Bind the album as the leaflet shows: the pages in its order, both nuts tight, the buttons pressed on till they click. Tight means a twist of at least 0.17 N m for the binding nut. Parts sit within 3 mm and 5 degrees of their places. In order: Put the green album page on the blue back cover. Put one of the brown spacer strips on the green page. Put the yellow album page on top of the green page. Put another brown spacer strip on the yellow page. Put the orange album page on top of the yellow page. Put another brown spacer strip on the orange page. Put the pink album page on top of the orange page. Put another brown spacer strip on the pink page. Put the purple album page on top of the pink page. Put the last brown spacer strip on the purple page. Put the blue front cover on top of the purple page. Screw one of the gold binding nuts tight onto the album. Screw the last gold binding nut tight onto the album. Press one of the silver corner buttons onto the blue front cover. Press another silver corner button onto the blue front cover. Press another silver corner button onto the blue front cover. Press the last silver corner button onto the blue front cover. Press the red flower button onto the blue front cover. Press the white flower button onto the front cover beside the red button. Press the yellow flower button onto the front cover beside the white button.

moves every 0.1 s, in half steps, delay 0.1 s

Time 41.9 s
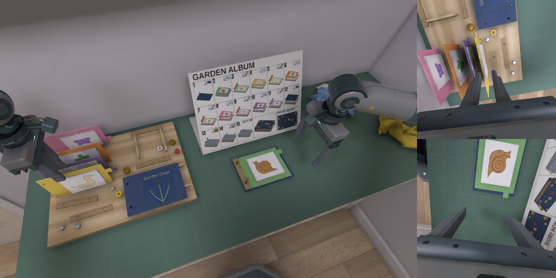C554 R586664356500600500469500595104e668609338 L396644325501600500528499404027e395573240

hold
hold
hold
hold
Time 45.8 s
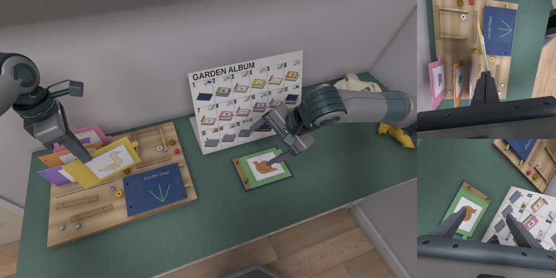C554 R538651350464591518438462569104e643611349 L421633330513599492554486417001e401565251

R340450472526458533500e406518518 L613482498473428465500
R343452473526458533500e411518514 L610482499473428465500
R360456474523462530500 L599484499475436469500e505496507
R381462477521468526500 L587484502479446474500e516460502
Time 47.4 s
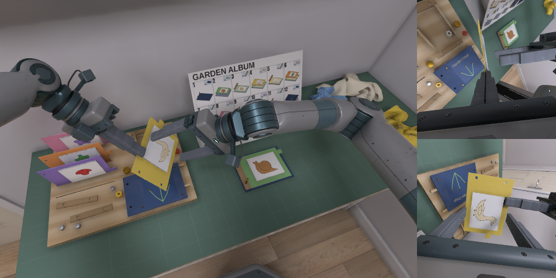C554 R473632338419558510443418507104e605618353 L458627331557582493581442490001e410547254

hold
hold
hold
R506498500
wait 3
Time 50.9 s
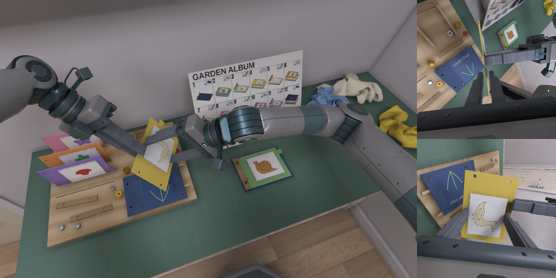C554 R466637340419557510443418508089e600623352 L456625331557582493581443491016e410547254

R513502499497502499500 L475460502
R532508504493510494500
R562518510488520486500
R594528514480530478500
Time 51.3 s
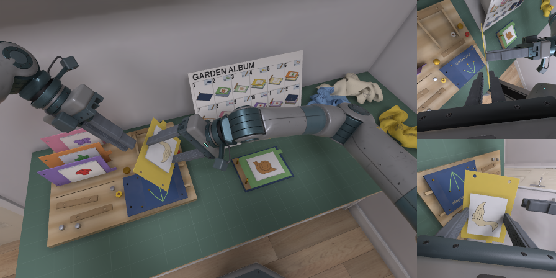C554 R468638340420559511442419511089e601623352 L452619332557582493581442491016e410546252

R621536518475538471500 L503510503503508503500e496518517
R635542519473544465500 L504532511508522510500e494538533
R644544520472546464500 L504562522516540517500e496560553
R646546519470548463500 L503590533522558528500e502572570
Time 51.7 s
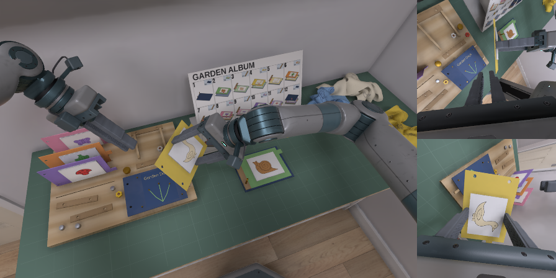C554 R487644343433572518435432534089e609621353 L452622333554583492582445484016e410548254

R647544518470548463500 L504608542526570533500e517562579
R649542518470548463500 L504614548529576536500
R651542517469548461500 L505616550529578536518
R650542513469548461500 L505616550529578536500
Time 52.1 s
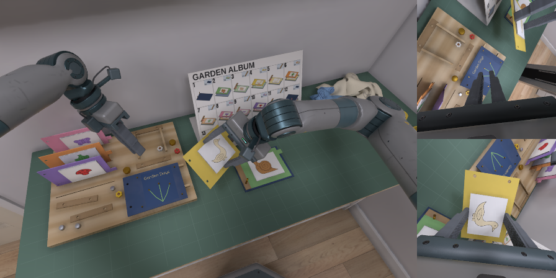C554 R510651346455587520437453561089e618617353 L452639340534593487576464446021e411557265

R649542511469548461500 L504616552531578535500
R647542512470548463500 L503616555531578535500
R647540512470548463500 L502608549528568532500e523552553
R646538510470548463500e565486489 L502592538521552526500
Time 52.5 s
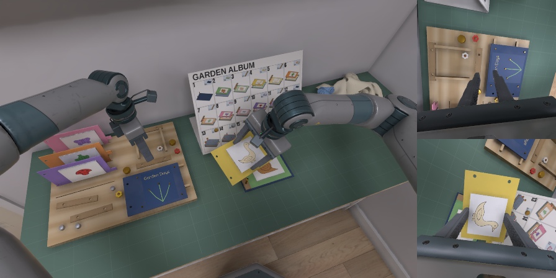C554 R534659349479597513449478583089e628616352 L452659349510599493549489414034e417563276

R629540509474542467500e563474490 L503564523515534516500
R597540504481532475500e548478491 L503534512
R559534502487520484500e530486494
R530522499 L502502499
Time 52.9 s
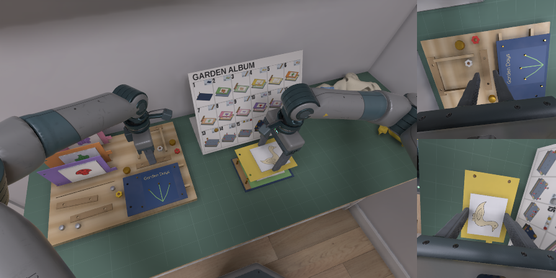C554 R554665350497600502467497594089e639612350 L453669353501600499532499405034e419569281

hold
hold
hold
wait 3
R499498496
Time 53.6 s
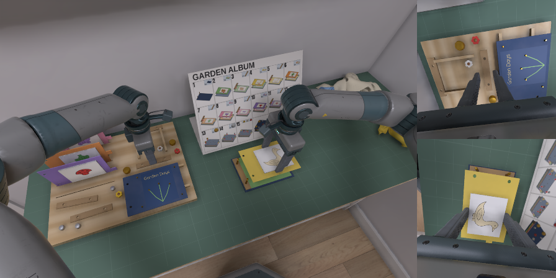C554 R556668351500600500470500595089e640612350 L453670353501600500532500405034e419569281

hold
hold
R499498498
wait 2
R484498493 L501514497501500502500
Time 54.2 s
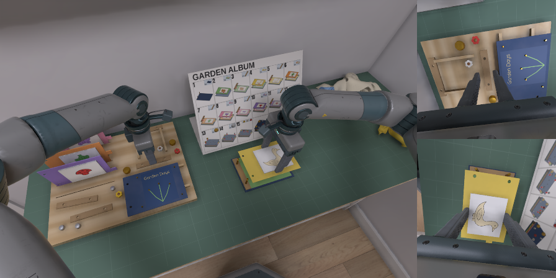C554 R556668350500600500470500595089e640612350 L453670353501600500532500405034e419569281

R472502490502498499500 L501532497
R472506490 L501542497
R483510494 L501540497
R494512496 L501526497
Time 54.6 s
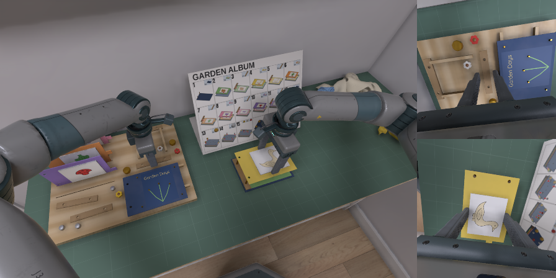C554 R552668349500600500469500595089e636612351 L453674353500600500532500405034e419571282

R499512498
R501508497
hold
hold
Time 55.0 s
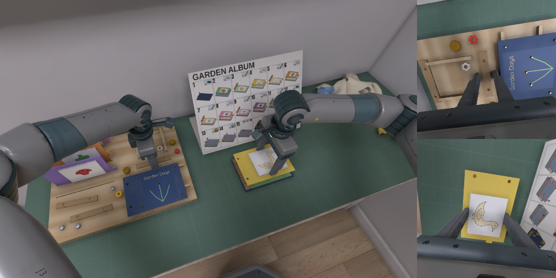C554 R552670349500600500469500595089e636614351 L453677353500600500532500405034e419573283

L500498500500500500466
hold
L502498499
hold
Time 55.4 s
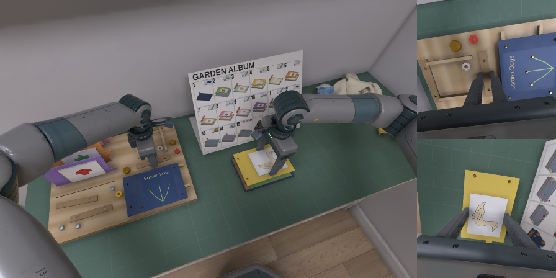C554 R552670349500600500469500595089e636614351 L453677353500600500532500405019e419573283

L501498497
hold
hold
hold
hold
